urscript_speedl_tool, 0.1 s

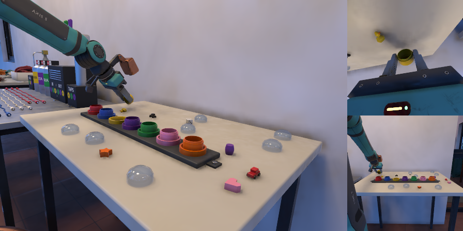R -194 144 881, 46 76 46, -70 0 71, 42. Camera 191, 1 23 97, 100 -4 0

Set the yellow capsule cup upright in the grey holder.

speedl(in_tool([-0.013, 0.004, -0.017, 0.09, 0.73, 0.01]), a=5)
rq_move(163)
